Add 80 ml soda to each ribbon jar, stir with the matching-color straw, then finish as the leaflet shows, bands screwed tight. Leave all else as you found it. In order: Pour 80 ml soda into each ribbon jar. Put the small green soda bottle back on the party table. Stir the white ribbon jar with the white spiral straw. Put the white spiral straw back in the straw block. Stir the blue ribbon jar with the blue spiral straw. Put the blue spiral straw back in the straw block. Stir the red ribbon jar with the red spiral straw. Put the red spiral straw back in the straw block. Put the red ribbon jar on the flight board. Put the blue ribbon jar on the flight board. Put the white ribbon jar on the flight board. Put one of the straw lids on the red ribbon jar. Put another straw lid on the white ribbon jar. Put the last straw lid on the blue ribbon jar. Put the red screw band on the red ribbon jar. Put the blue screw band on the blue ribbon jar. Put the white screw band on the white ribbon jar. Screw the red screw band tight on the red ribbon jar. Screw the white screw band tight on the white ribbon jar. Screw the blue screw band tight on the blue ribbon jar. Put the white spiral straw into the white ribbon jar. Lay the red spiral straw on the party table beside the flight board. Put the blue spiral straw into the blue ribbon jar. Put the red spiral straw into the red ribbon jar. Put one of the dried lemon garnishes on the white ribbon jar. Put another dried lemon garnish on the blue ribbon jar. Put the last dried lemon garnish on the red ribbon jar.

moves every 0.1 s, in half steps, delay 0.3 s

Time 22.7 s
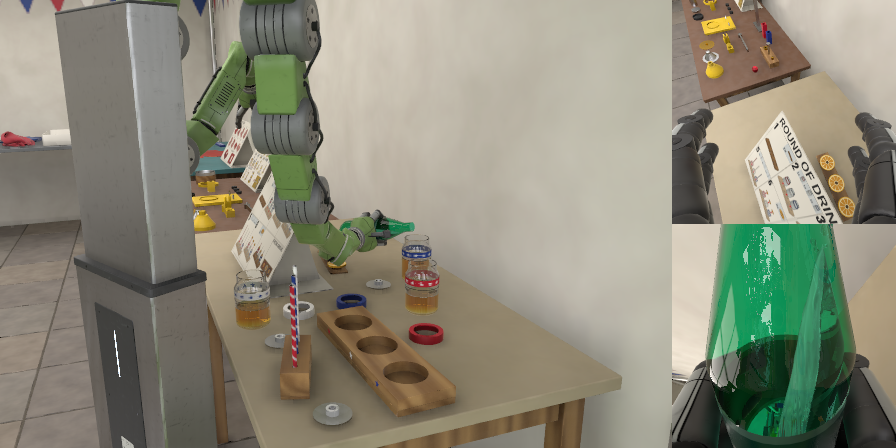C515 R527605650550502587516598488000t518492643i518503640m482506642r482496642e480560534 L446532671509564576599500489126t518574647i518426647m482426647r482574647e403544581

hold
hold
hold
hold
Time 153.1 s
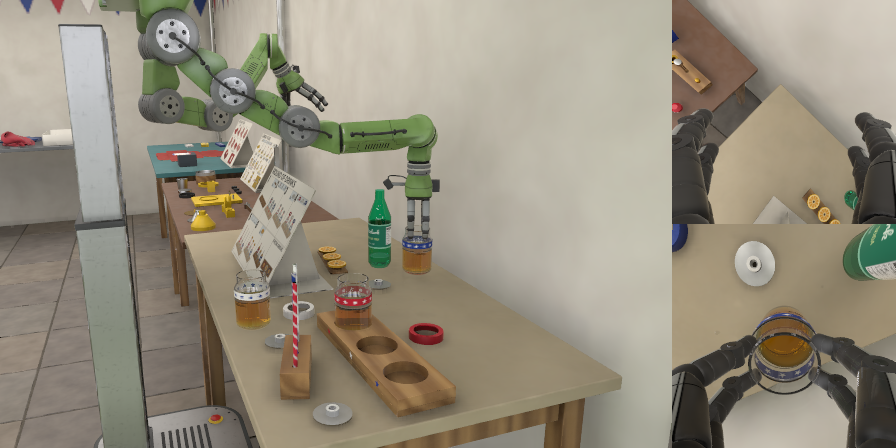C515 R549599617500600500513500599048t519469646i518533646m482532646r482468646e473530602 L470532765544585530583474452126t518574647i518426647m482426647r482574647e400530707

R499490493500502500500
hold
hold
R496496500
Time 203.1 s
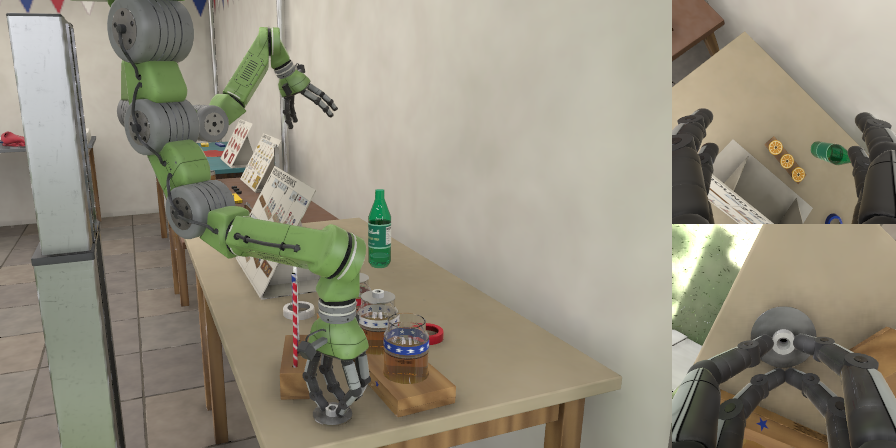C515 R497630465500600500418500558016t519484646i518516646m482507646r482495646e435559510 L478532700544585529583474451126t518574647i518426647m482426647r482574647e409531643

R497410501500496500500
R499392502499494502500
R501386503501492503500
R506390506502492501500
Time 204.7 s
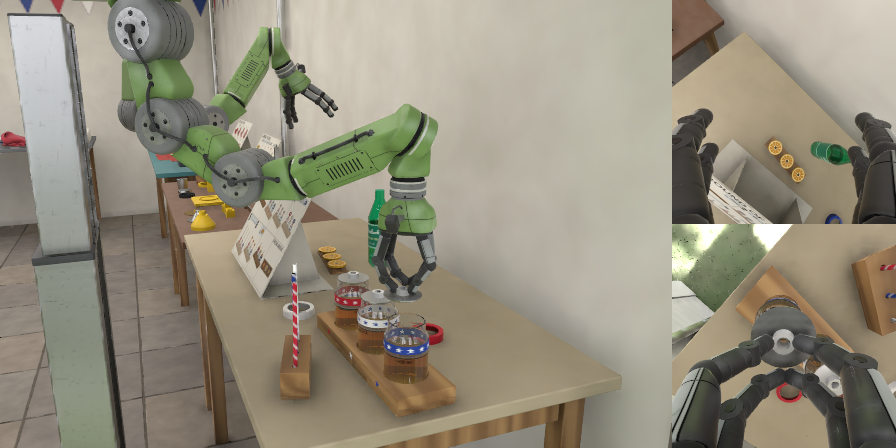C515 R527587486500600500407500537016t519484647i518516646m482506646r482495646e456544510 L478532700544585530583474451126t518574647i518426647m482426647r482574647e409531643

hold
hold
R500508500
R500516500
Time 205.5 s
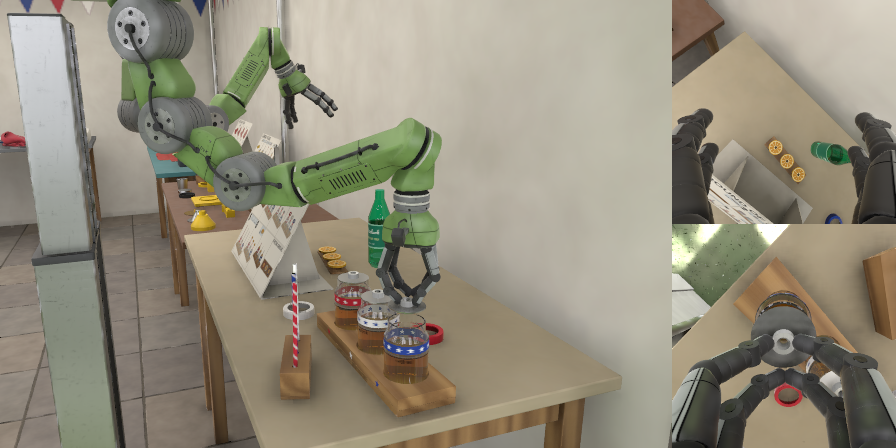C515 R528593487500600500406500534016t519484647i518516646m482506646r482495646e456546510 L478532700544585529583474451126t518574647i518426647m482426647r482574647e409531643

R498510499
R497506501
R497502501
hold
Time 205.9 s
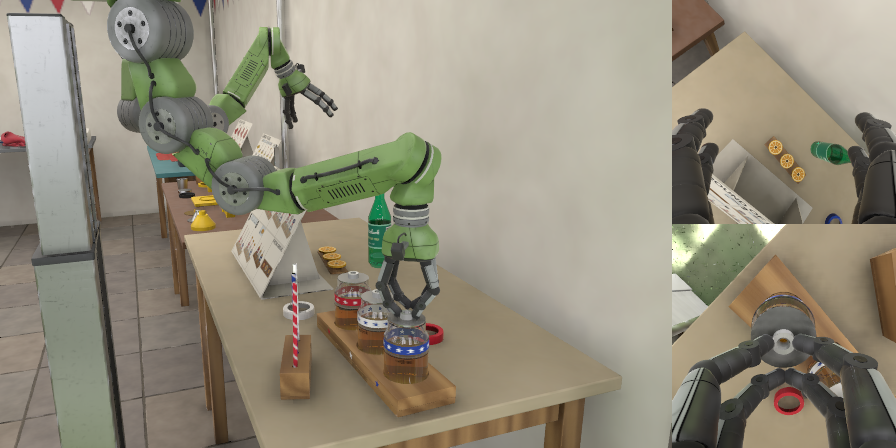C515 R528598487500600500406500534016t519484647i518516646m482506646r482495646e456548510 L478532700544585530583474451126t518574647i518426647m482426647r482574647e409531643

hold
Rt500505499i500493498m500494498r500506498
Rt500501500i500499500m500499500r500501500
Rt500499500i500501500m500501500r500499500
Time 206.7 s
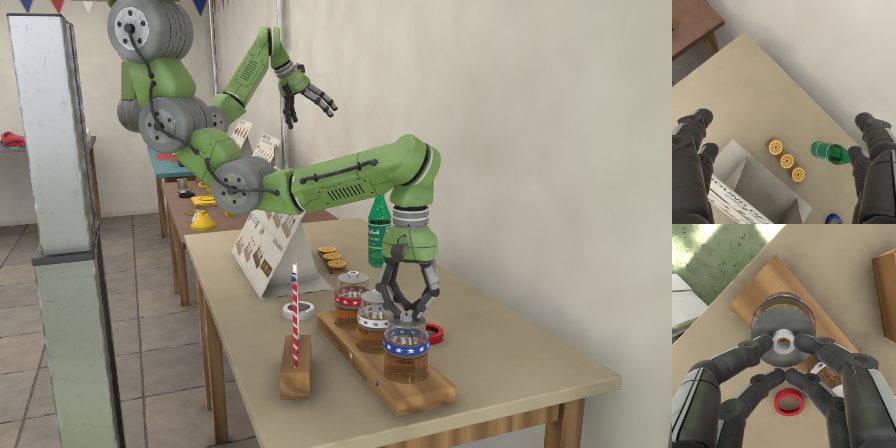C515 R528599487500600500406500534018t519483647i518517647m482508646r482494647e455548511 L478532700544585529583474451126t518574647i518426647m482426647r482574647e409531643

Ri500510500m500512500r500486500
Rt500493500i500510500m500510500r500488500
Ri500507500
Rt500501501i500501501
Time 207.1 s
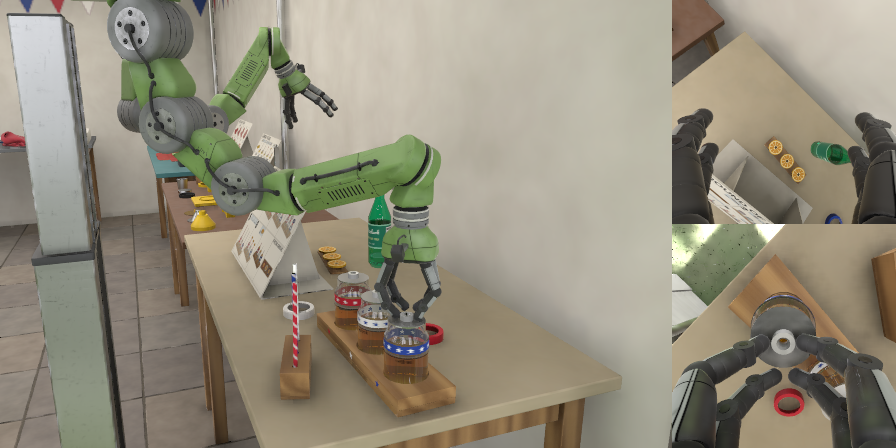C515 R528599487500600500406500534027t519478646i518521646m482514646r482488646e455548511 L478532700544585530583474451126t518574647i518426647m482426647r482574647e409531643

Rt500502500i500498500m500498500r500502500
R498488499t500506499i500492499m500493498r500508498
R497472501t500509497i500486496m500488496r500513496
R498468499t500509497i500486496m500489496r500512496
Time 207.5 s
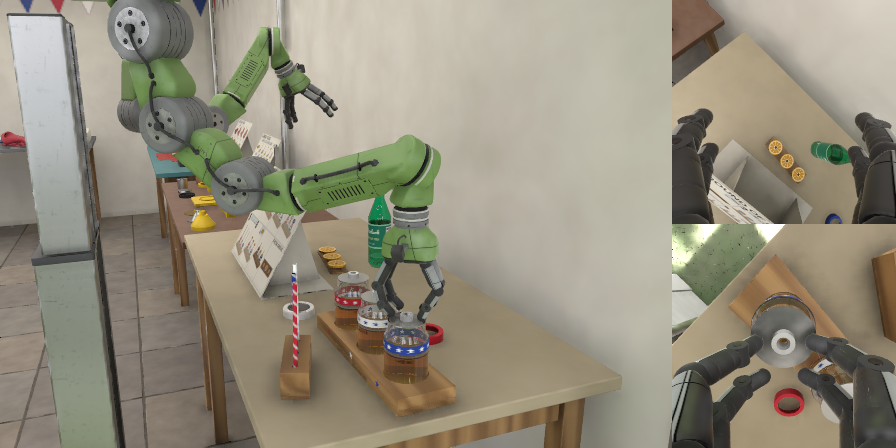C515 R528599487500600500406500534037t519474647i518528646m482521646r482478646e455548511 L478532700544585530583474451126t518574647i518426647m482426647r482574647e409531643

R498480499t500499501i500501501m500507502r500493502
Ri500506503
hold
hold
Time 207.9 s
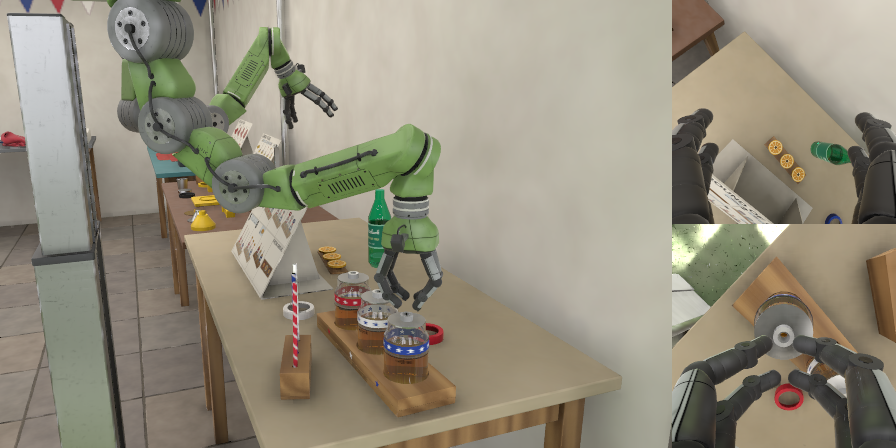C515 R528594486500600500406500534015t519484644i518514643m482510643r482490643e456547510 L478532700544585530583474451126t518574647i518426647m482426647r482574647e409531643

R503476515495504488500t500494500i500506500m500506500r500493500
R509456534492508480500t500489500i500511500m500511500r500489500
R509452555493514483500t500484500i500516500m500516500r500484500
R509460573497520489500t500483500i500518500m500518500r500482500
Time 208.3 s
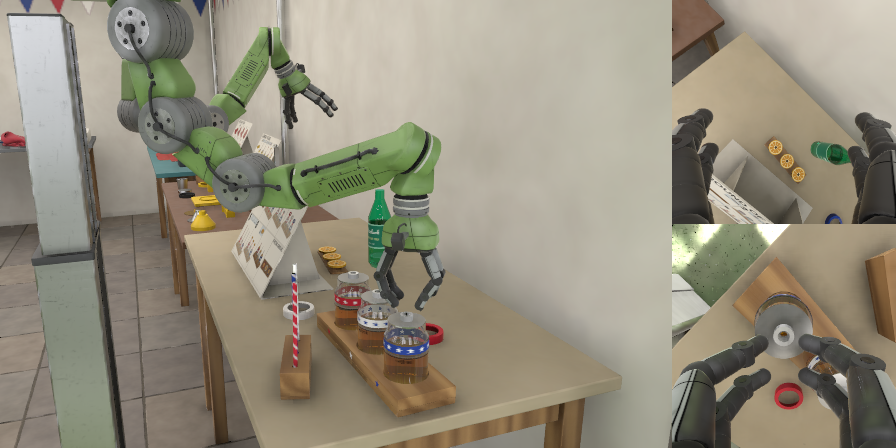C515 R528593487501600500406501535027t519478646i518522646m482522646r482478647e456547510 L478532700544585530583474451126t518574647i518426647m482426647r482574647e409531643

R505490589505528507500t500482500i500519500m500519500r500481500
R503522597515534524500t500486500i500515500m500515500r500485500
R506544591517534527500
R511556581513530523500
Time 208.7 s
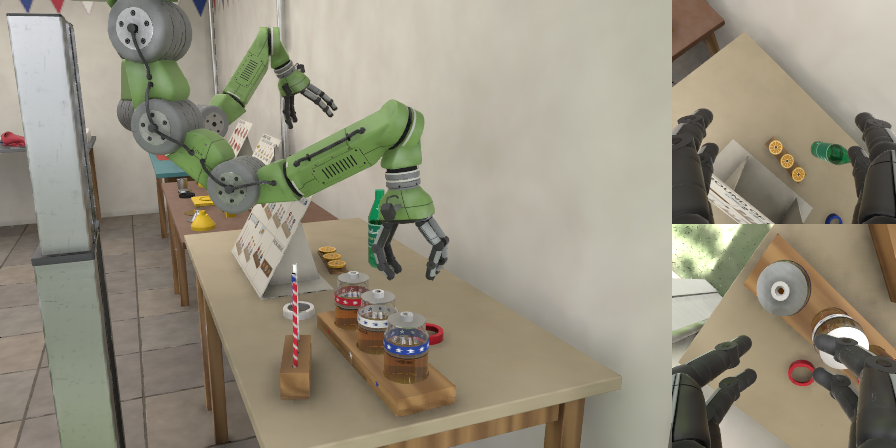C515 R531584500511599495412512546062t519460647i518539647m482539646r482461647e452549516 L478532700544585530583474451126t518574647i518426647m482426647r482574647e409531643

R518568568507524513500
R523578558504520502500
R528584549498516495500
R530588541495512488500
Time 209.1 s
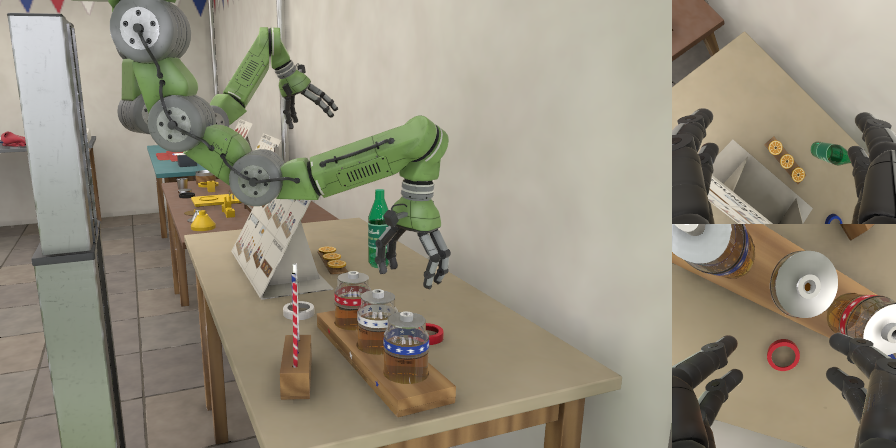C515 R533595519493600504425492566085t519449647i518550647m482550647r482450647e460546521 L478532700544585529583474451126t518574647i518426647m482426647r482574647e409531643

R529578536495510488500
R523566528495508488500
R518544517496506491500
R510526510499504493500
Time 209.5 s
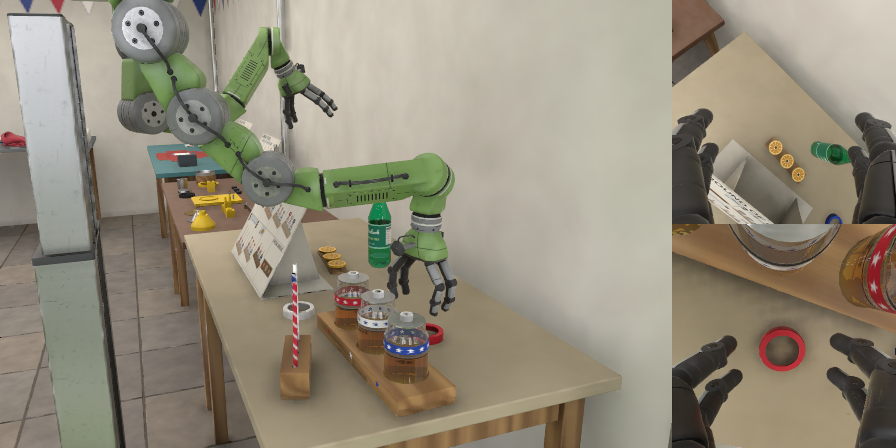C515 R539614530495600502433495574086t519449647i518551647m482551646r482449647e464548525 L478532700544585530583474451126t518574647i518426647m482426647r482574647e409531643

R504510505
hold
hold
hold
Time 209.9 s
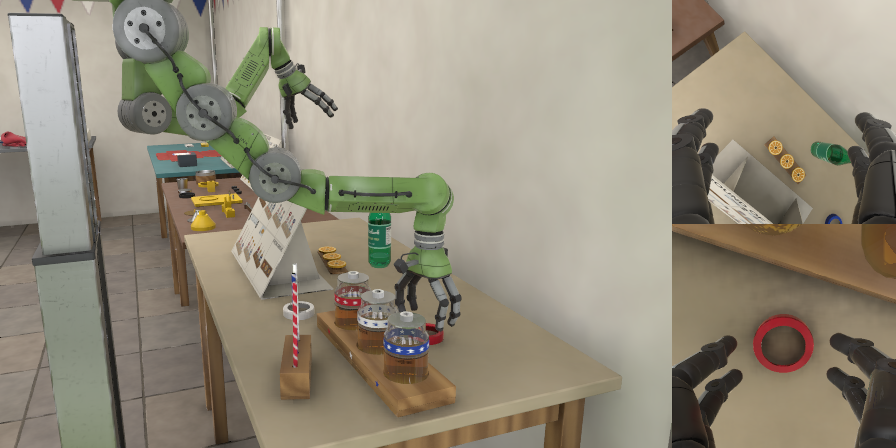C515 R543623534499600500436500577086t519449647i518551647m482551646r482449647e467546528 L478532700544585529583474451126t518574647i518426647m482426647r482574647e409531643

hold
hold
R499510497t500508500i500495500m500495500r500505500
R497522496
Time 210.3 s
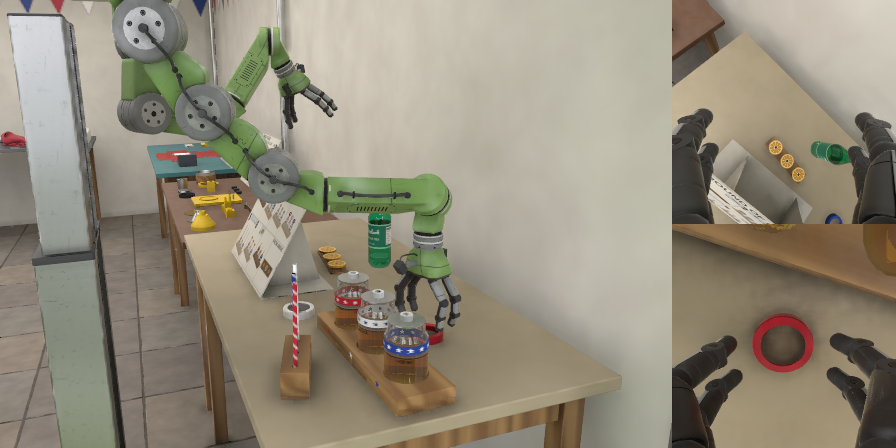C515 R543623534500600500436500577086t519449647i518551647m482551646r482449647e467547528 L478532700544585529583474451126t518574647i518426647m482426647r482574647e409531643

R496530498t500506500i500495500m500495500
R496534498t500501500i500495500m500495500r500505500
R498526499i500495500m500495500r500505500
R499516497i500495500m500495500r500505500
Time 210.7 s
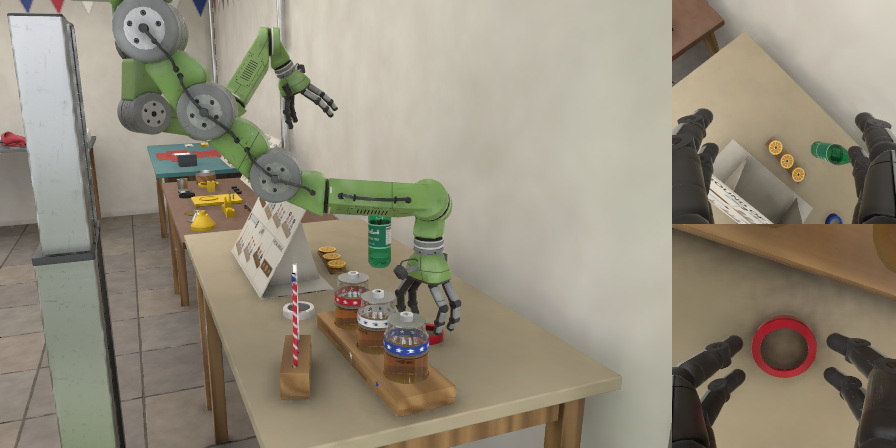C515 R543626533500600500436500577075t519456647i518547646m482547646r482453647e467546528 L478532700544585529583474451126t518574647i518426647m482426647r482574647e409531643

R498506499t500504500i500495500m500495500r500505500
Ri500495500m500495500r500505500
Rt500505500i500495500m500495500r500505500
Rt500505500i500495500m500495500r500505500
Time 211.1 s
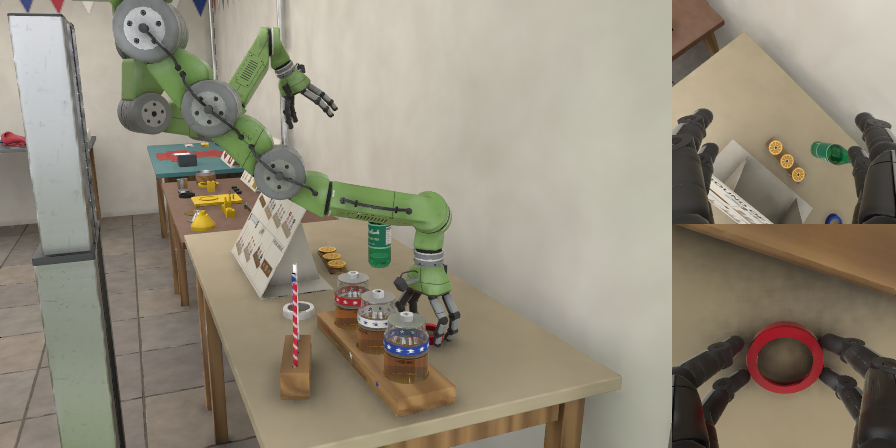C515 R543632533500600500436500577070t519456647i518542646m482542646r482458647e469545528 L478532700544585529583474451126t518574647i518426647m482426647r482574647e409531643

R498498499t500505500i500501500m500499500r500500499
Rt500501500i500498500m500498500r500502500
Rt500510498i500484497m500484497r500516497
Rt500519495i500468492m500469492r500530493
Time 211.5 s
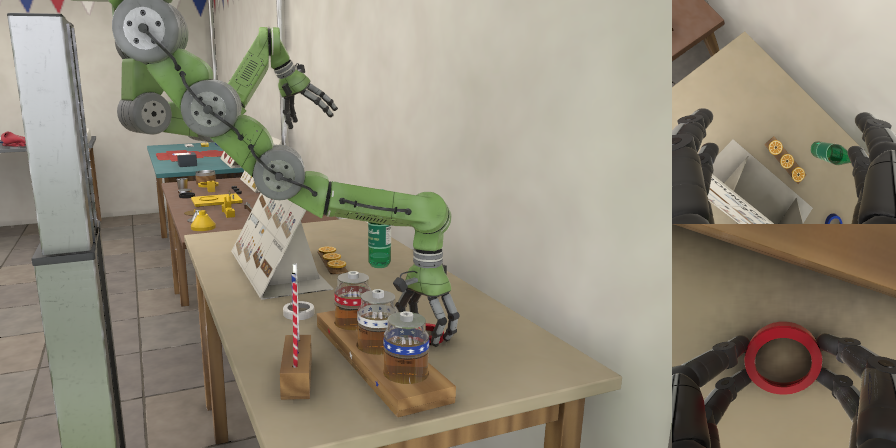C515 R543632533500600500436500577061t519461647i518538647m482538647r482460647e469545528 L478532700544585529583474451126t518574647i518426647m482426647r482574647e409531643

R497494501t500527493i500461487m500461487r500539488
R496476503498498499500m500463488
R495456513497494496500i500463488
R485446542495482488500t499525493
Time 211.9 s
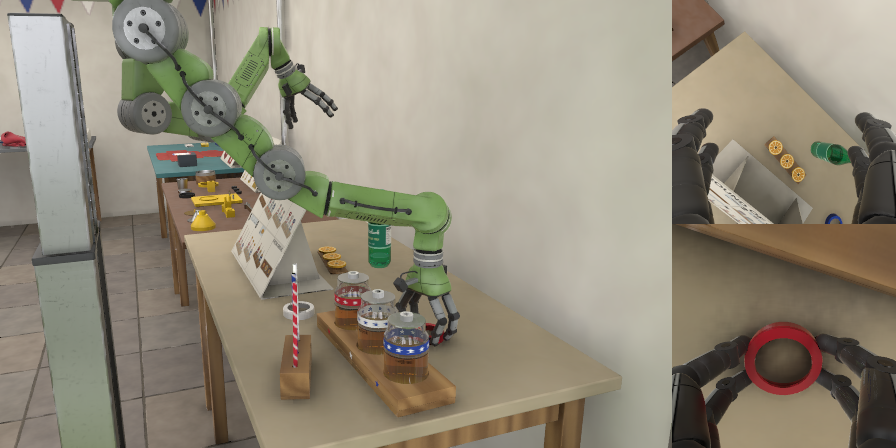C515 R543632533500600500436500577057t519463646i518536646m482536646r482462646e469545528 L478532700544585529583474451126t518574647i518426647m482426647r482574647e409531643

R472444569494472481500
R464440567495474479500
R462432550500484484500
R457424520510502490500
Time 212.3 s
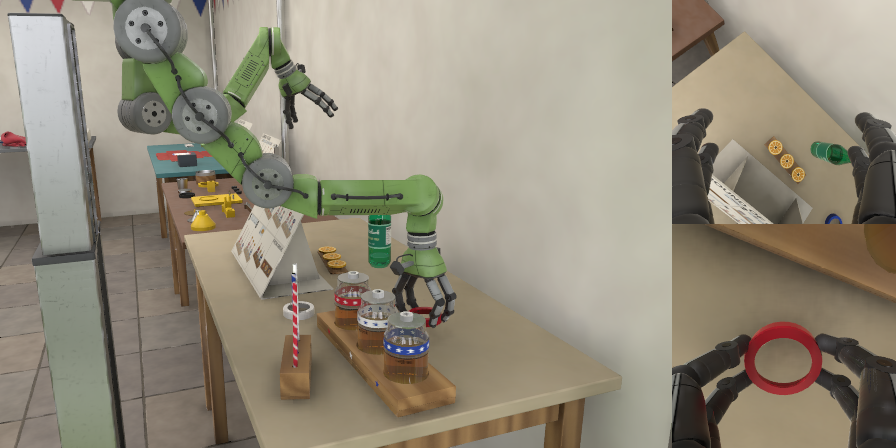C515 R541622539507600498429507570056t519464646i518536646m482536646r482463646e463549530 L478532700544585530583474451126t518574647i518426647m482426647r482574647e409531643

R453418495517514493500
R446420478518512500500
R439428470513506505500
R428446466503490511500
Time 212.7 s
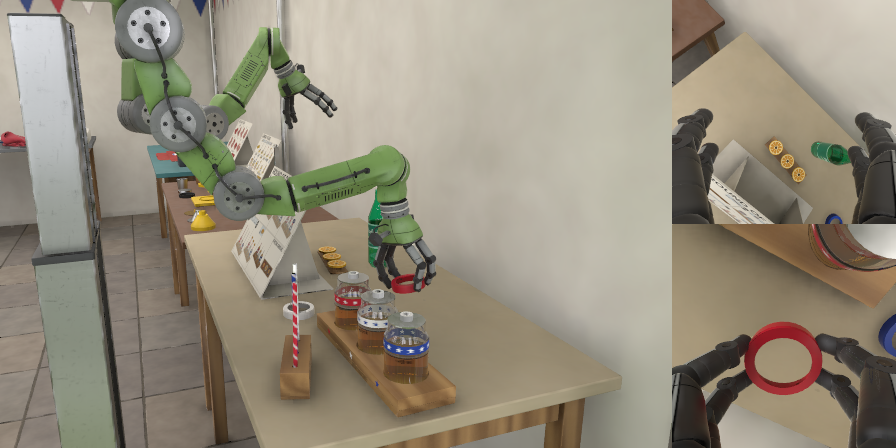C515 R533607548519598501427513567056t519464646i518536646m482536646r482463646e448556531 L478532700544585529583474451126t518574647i518426647m482426647r482574647e409531643

R417462465493472517500
R414478465486458522500
R419494468483454523500
R446512478488468518500
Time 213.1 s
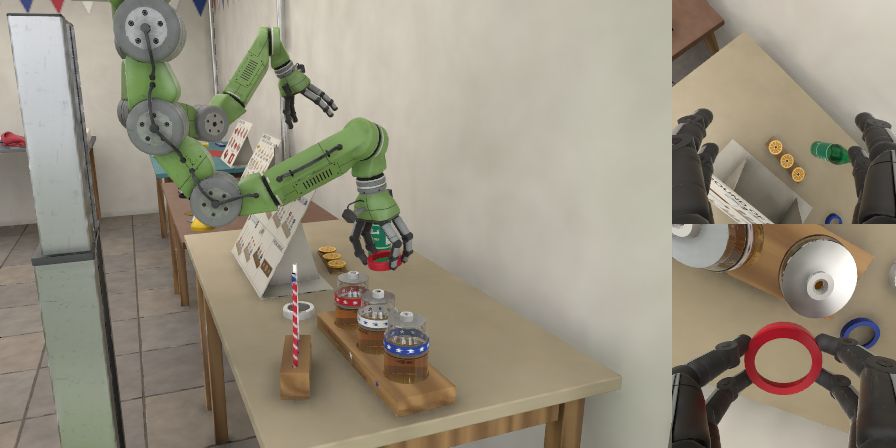C515 R519593541515599507425507566056t519464646i518536646m482536646r482463646e438558527 L478532700544585529583474451126t518574647i518426647m482426647r482574647e409531643

R476522490494484511500e491492500
R493518496e497496501
Re499498502
hold
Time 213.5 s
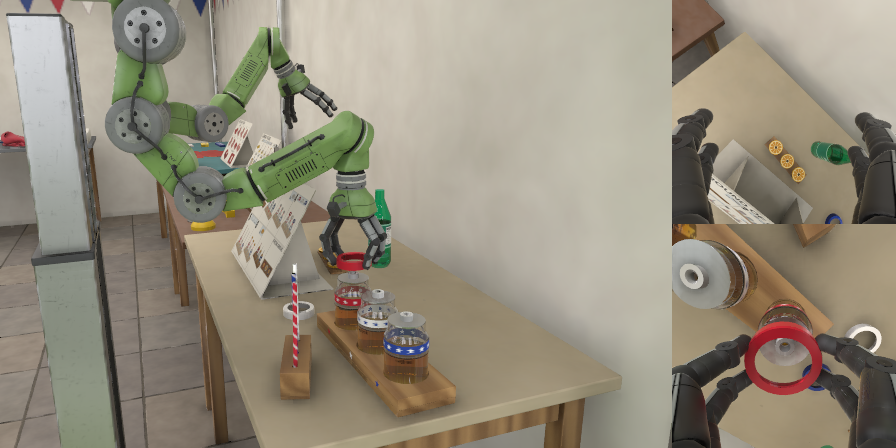C515 R505593536501600501410501543056t519464646i518536646m482536646r482463646e432555526 L478532700544585529583474451126t518574647i518426647m482426647r482574647e409531643

hold
R497506501
R498514499
R498520499
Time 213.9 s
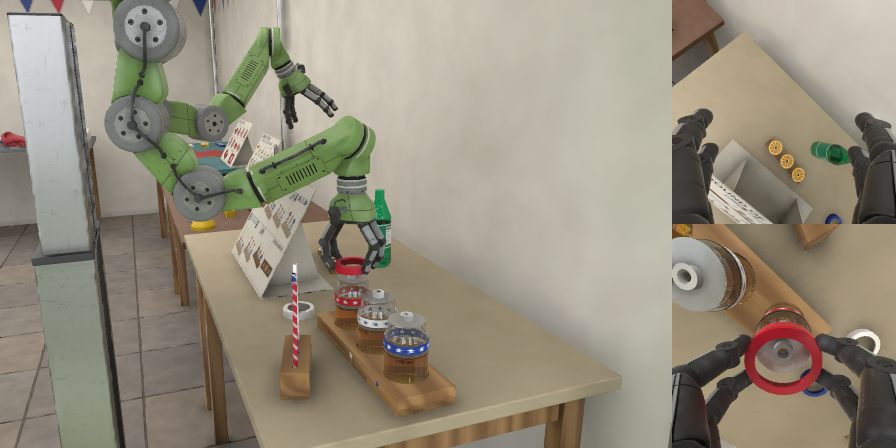C515 R505594536500600500409500542056t519464646i518536646m482536646r482463646e431555526 L478532700544585529583474451126t518574647i518426647m482426647r482574647e409531643

R498522499
R500520500
R500514500
R498508499
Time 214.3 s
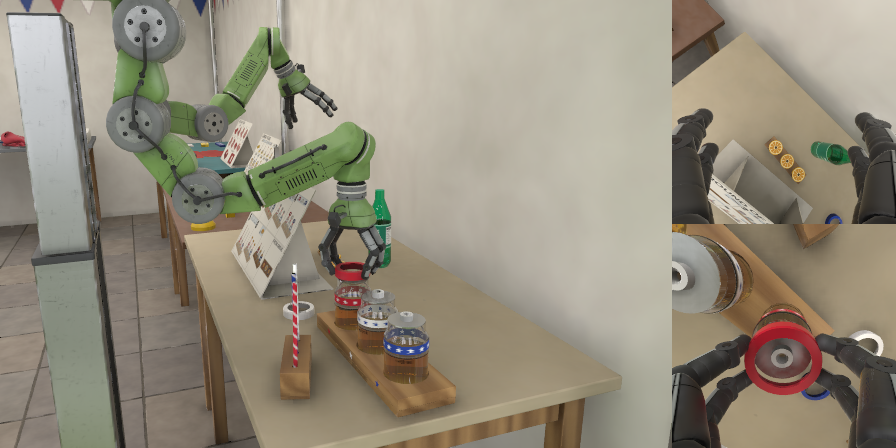C515 R504598536500600500409500542056t519464646i518536646m482536646r482463646e431556526 L478532700544585529583474451126t518574647i518426647m482426647r482574647e409531643

R496506498
hold
hold
hold
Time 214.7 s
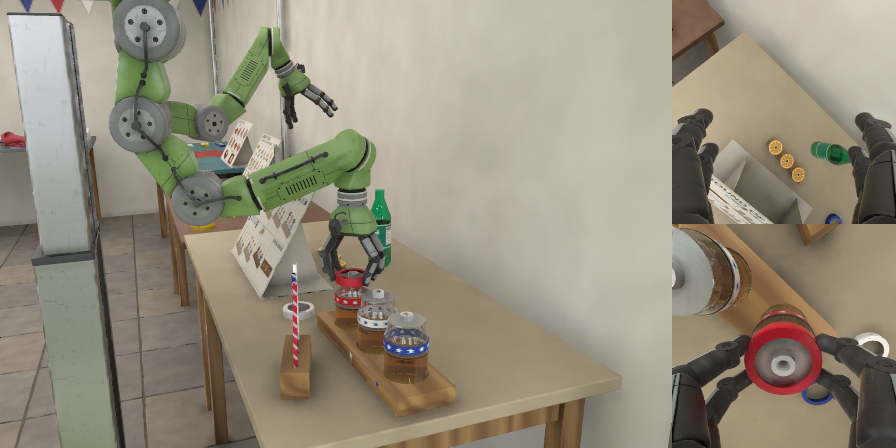C515 R505601536500600500409500542056t519464646i518536646m482536646r482463646e430557526 L478532700544585529583474451126t518574647i518426647m482426647r482574647e409531643

R498500499500504500500
R498502499500528500500
R498502499500556500500
R498502499500578500500i501463488m501464488r501537488
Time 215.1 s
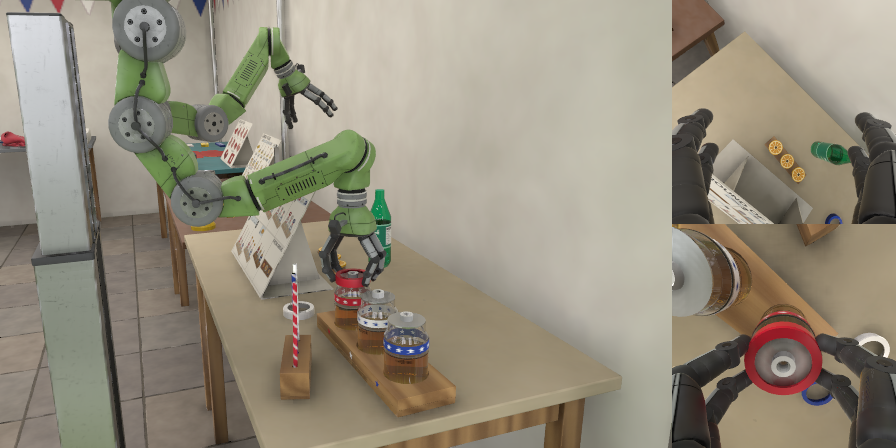C515 R505601536500600500409500542056t519464646i518536646m482536646r482463646e430557526 L478532700544585529583474451126t518574647i518426647m482426647r482574647e409531643

R498502499500594500500i501463488m501464488r501538488
R498502499500604500500i501463488m501464488r501537488
R498502499500604500500i501463488m501464488r501537488
R498502499500604500500i501463488m501464488r501537488
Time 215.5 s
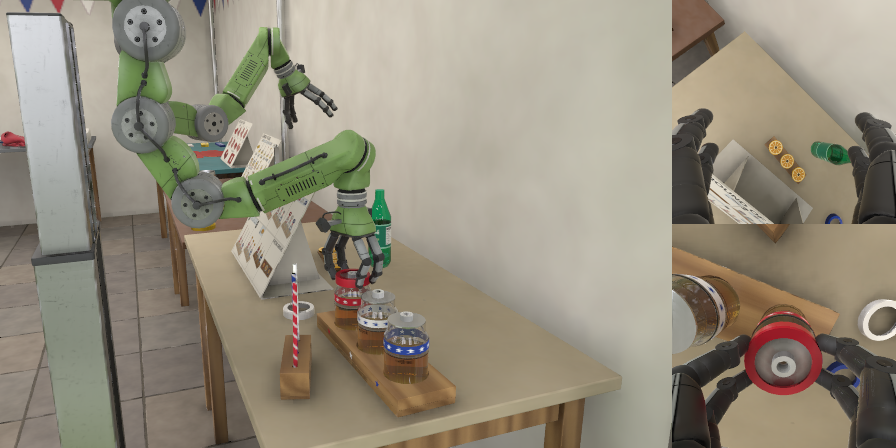C515 R505601536500600500437500578056t519464646i518536646m482536646r482463646e430558526 L478532700544585529583474451126t518574647i518426647m482426647r482574647e409531643

R498502499502604501500i502463488m502464488r502537488
R496502498502604501500i502463488m502464488r502537488
R496502498500604500500i502463488m502464488r502537488
R496502498500604500500i502463488m502464488r502537488
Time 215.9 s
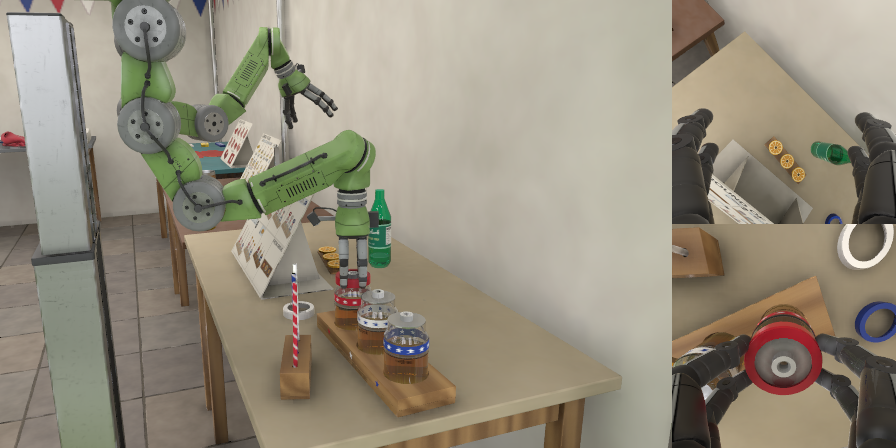C515 R505601536500600500510500600056t519464646i518536646m482536646r482463646e431559526 L478532700544585529583474451126t518574647i518426647m482426647r482574647e409531643

R496502498500604500500i502463488m502464488r502537488
R496502498500604500500i502463488m502464488r502537488
R497502501501604498500i502463488m502464488r502537488
R497502501503604499500i502463488m502464488r502537488
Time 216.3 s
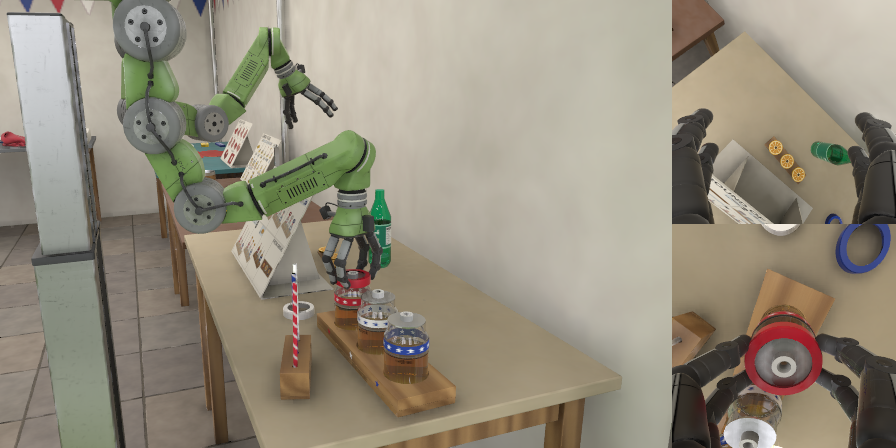C515 R505601536500600500577500564056t519464646i518536646m482536646r482463646e431561526 L478532700544585529583474451126t518574647i518426647m482426647r482574647e409531643

R496502500502604501500i502463488m502464488r502537488
R498502499500604500500i502463488m502464488r502537489
R497502501500598500500i502463488m502464488r502537488
R496502500502562501500i502463488m502464488r502537489
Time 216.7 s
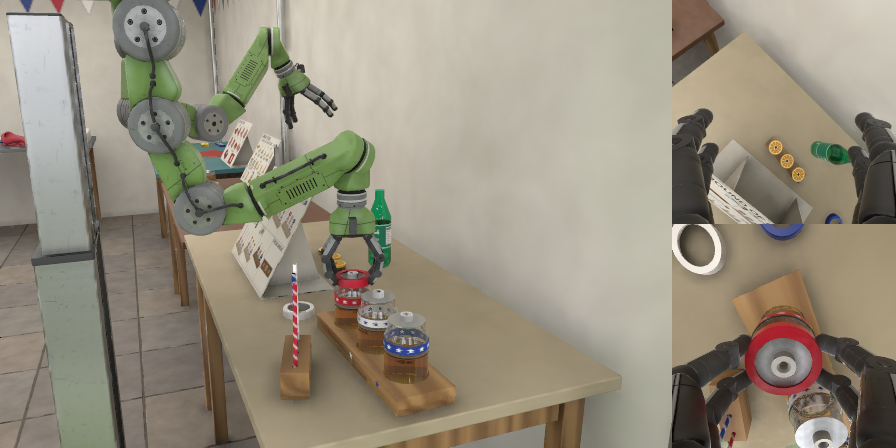C515 R505601536501600500600499492056t519464646i518536646m482536646r482463646e431562526 L478532700544585529583474451126t518574647i518426647m482426647r482574647e409531643

Ri502463488m502464488r502537488
Ri502463488m502464488r502537488
R497502501500500500500i502463488m502464488r502537488
Ri502463488m502464488r502537488
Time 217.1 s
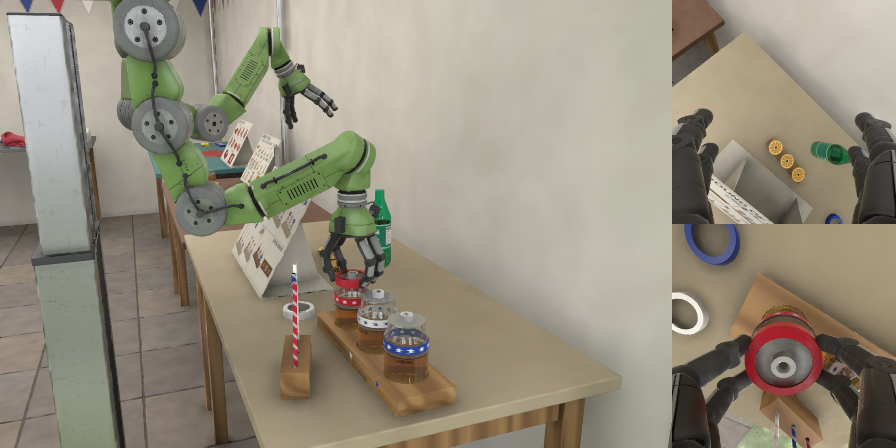C515 R505602536500600500580500440056t519464646i518536646m482536646r482463646e432562526 L478532700544585529583474451126t518574647i518426647m482426647r482574647e409531643

Ri502463488m502464488r502537489
R498498499i502463488m502464488r502537488
Ri502463488m502464488r502537488
Ri502463488m502464488r502537488
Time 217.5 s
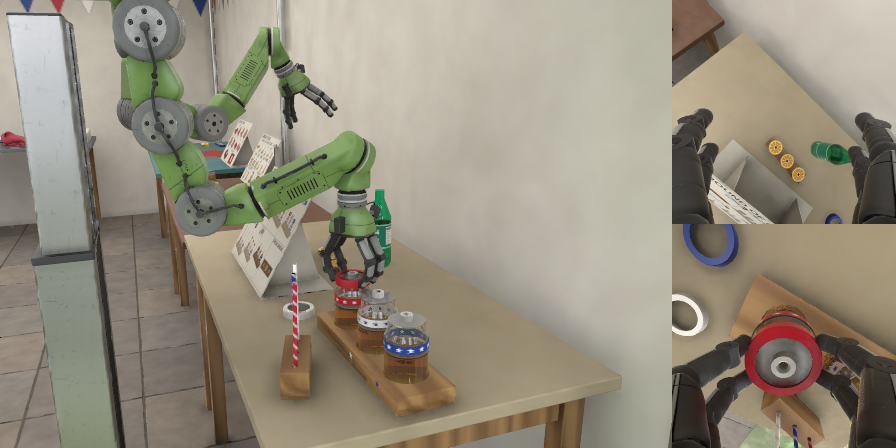C515 R505602536500600500580500440056t519464646i518536646m482536646r482463646e432562526 L478532700544585529583474451126t518574647i518426647m482426647r482574647e409531643

Ri502463488m502464488r502537489
Rt499521495i502468491m502468491r502532491
Rt499509499i501486498m501486498r501514498
Rt500499500i500500501m500500501r500500501
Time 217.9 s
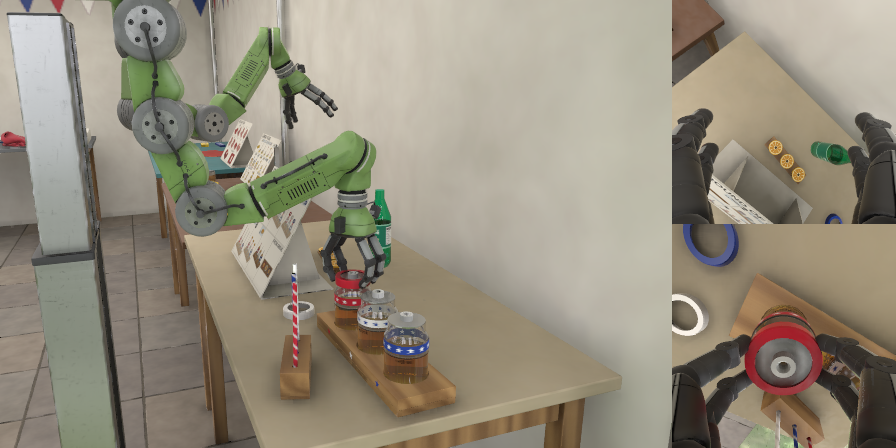C515 R505602536500600500580500440056t519464646i518536646m482536646r482463646e432562526 L478532700544585529583474451126t518574647i518426647m482426647r482574647e409531643

Rt500499500i500501500m500501500r500499500
Rt500499500i500501500m500501500r500499500
Rt500498500i500501500m500501500r500499500
Rt500496500i500503500m500504500r500496500
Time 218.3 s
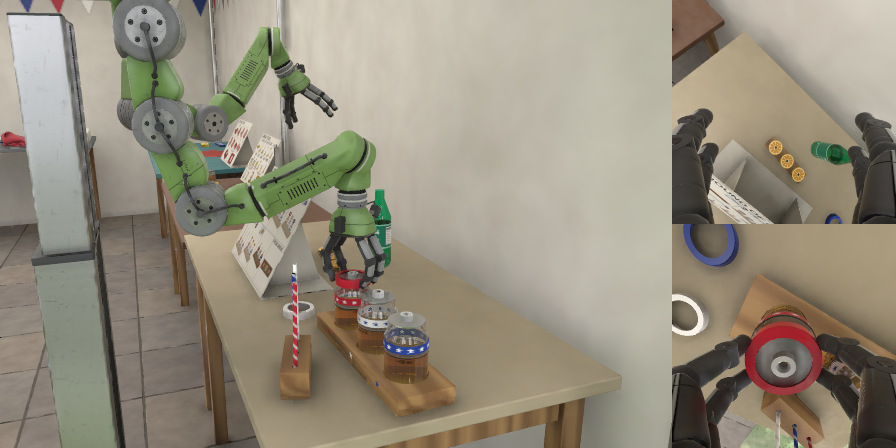C515 R505601536500600500580500440060t519462646i518538647m482538647r482461647e432562526 L478532700544585529583474451126t518574647i518426647m482426647r482574647e409531643

Rt499489500i500510500m500511500r500489500
R498500499t499488500i500514499m500515499r500487500
Ri500510500m500510500r500492500
Rt500497500i500504500m500504500
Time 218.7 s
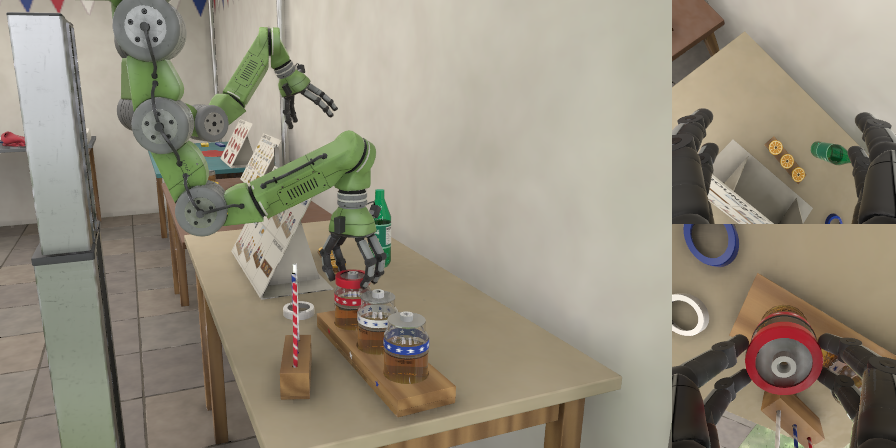C515 R505601536500600500580500440065t519459646i518541647m482541647r482459647e432562526 L478532700544585529583474451126t518574647i518426647m482426647r482574647e409531643

hold
Rm500499500
hold
R498498499
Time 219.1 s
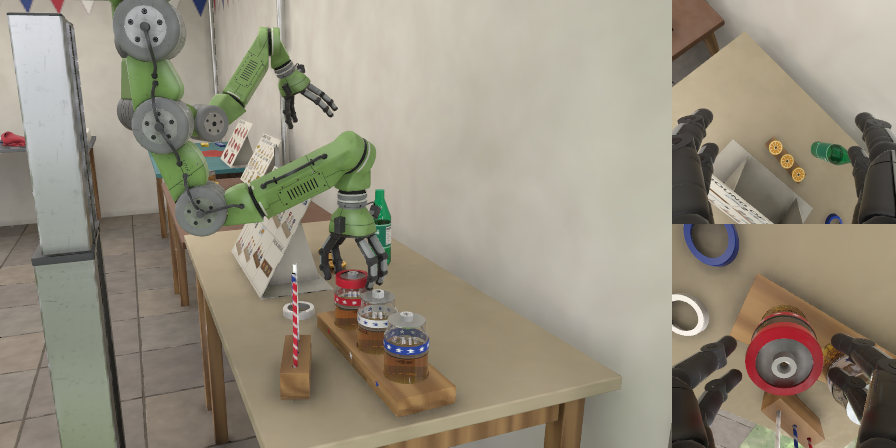C515 R505602536500600500580500440087t519449646i518552647m482552647r482449647e432562526 L478532700544585529583474451126t518574647i518426647m482426647r482574647e409531643

R497484501
R497468505501496498500
R498468526498476495500
R498480551498452492500
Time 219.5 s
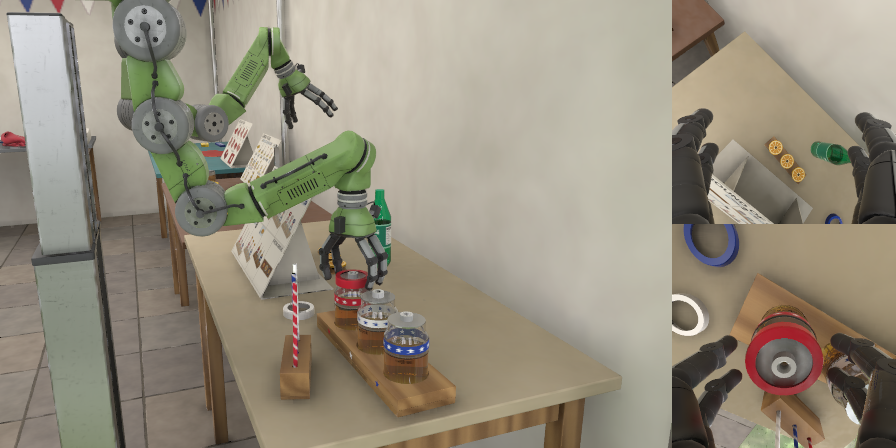C515 R505601536500600500580500440086t519449646i518551647m482551647r482449647e432562526 L478532700544585529583474451126t518574647i518426647m482426647r482574647e409531643

R499492570497436489500
R501504578497430489500
R501520578497428494500
R503536574497428496500
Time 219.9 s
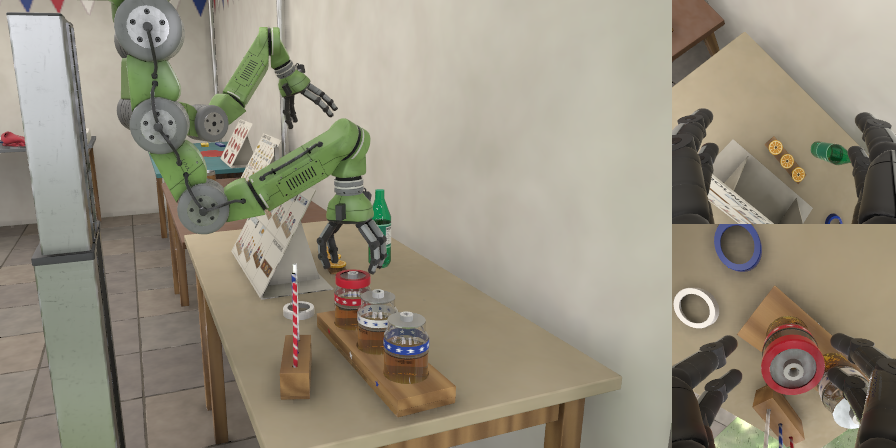C515 R505596544505600499592495461086t519449646i518551647m482551647r482449647e432561528 L478532700544585530583474451126t518574647i518426647m482426647r482574647e409531643

R505552571497430501500
R507564567495432504500
R502572564497436505500
R495576561498442508500
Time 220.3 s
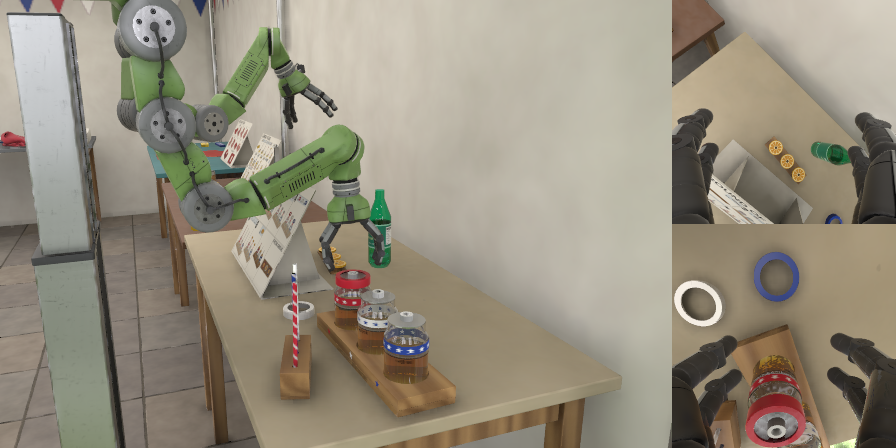C515 R506602561509600500599491514086t519449646i518551647m482551647r482449647e432562531 L478532700544585529583474451126t518574647i518426647m482426647r482574647e409531643

R488566548500456509500
R487548534502472508500
R490528515503486504500
R495510502502496501500
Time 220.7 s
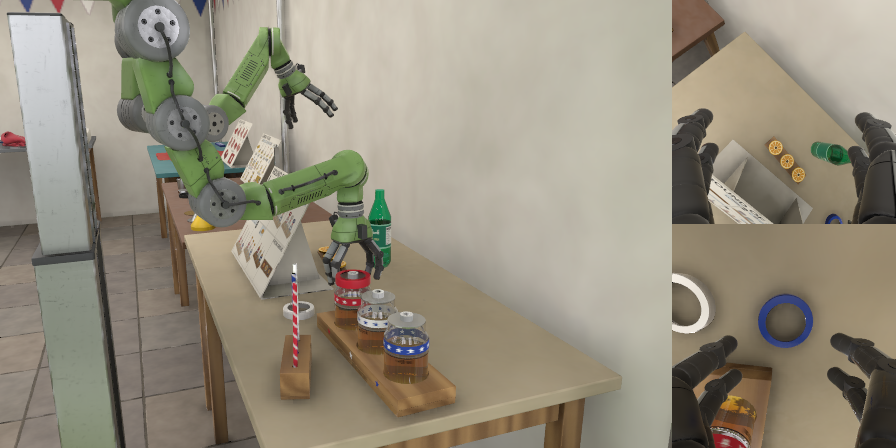C515 R506617575503600499582498557086t519449646i518551647m482551647r482449647e437561536 L478532700544585530583474451126t518574647i518426647m482426647r482574647e409531643

hold
R499498497
hold
hold
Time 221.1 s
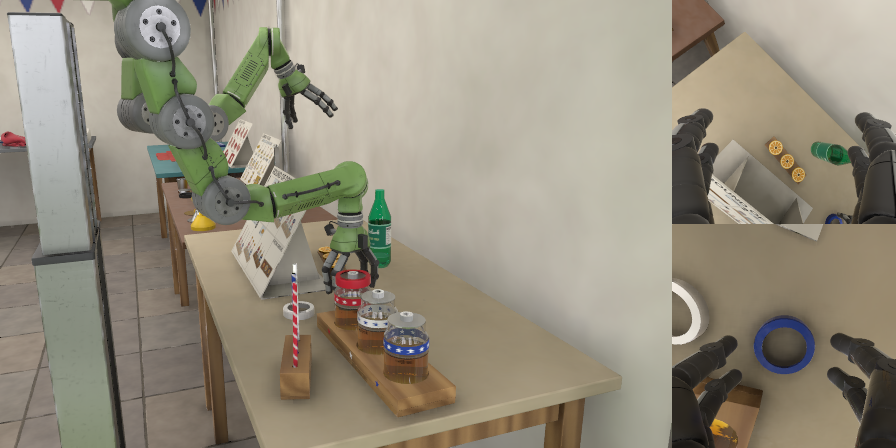C515 R504623578500600500576500564086t519449646i518551647m482551647r482449647e438560538 L478532700544585529583474451126t518574647i518426647m482426647r482574647e409531643

hold
R500500496
hold
R499498497
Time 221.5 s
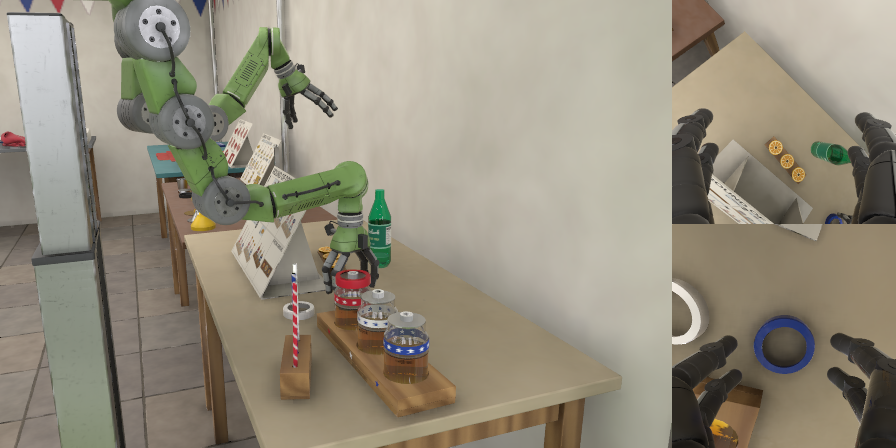C515 R504623578500600500577500564086t519449646i518551647m482551647r482449647e438560538 L478532700544585529583474451126t518574647i518426647m482426647r482574647e409531643

hold
hold
R498510499t500504500i500496500m500495500r500504500
R498522499i500495500r500505500
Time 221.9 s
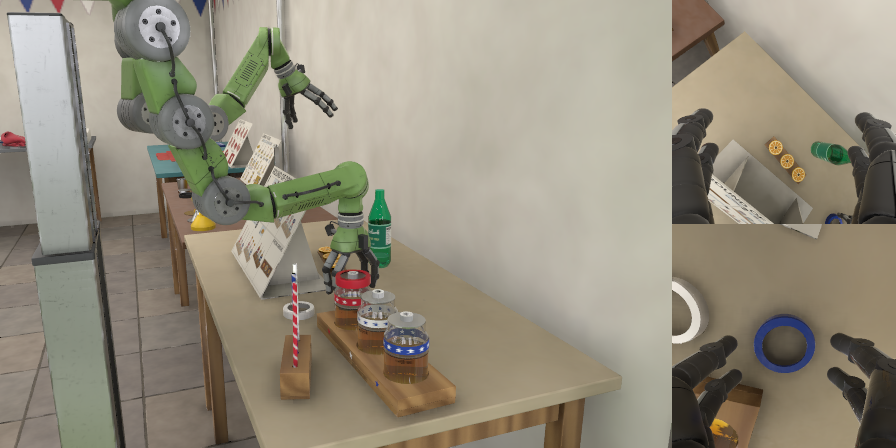C515 R505623578500600500577500564086t519449646i518551647m482551647r482449647e438560538 L478532700544585529583474451126t518574647i518426647m482426647r482574647e409531643

R498530499t500504500i500495500m500495500r500505500
R498534499i500495500m500495500r500505500
R496528498t500502500i500495500m500495500r500505500
R498516499i500495500m500495500r500505500
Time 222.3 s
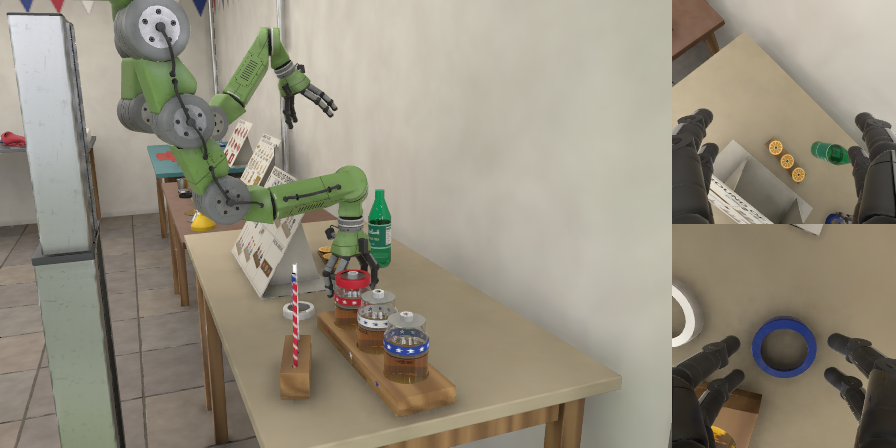C515 R505626578500600500577500564079t519453646i518548647m482548646r482452647e438560538 L478532700544585529583474451126t518574647i518426647m482426647r482574647e409531643

R498506499t500502500i500495500m500495500r500505500
Rt500504500i500495500m500495500r500505500
Rt500505500i500495500m500495500r500505500
Rt500505500i500495500m500495500r500505500
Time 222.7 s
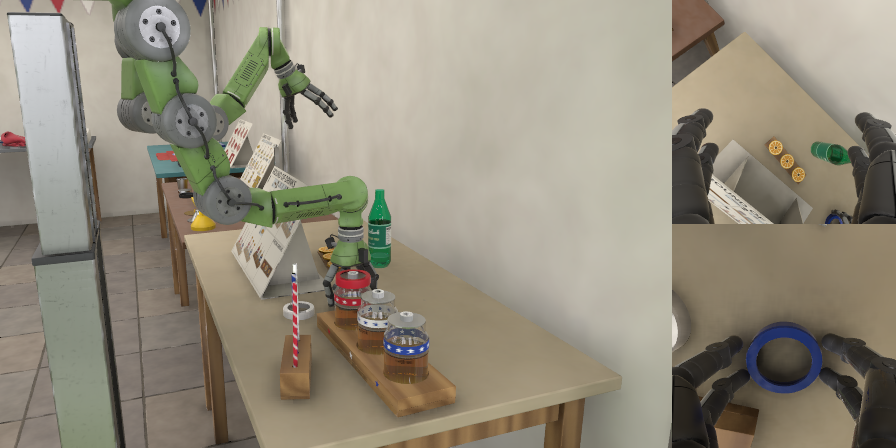C515 R505631578500600500577500564072t519455646i518542647m482542646r482458647e439560538 L478532700544585529583474451126t518574647i518426647m482426647r482574647e409531643

Rt500505500i500495500m500499500r500501500
Rt500505500i500499500m500501500
Rt500501500m500501500
Rt500509499i500486498m500485498r500515498
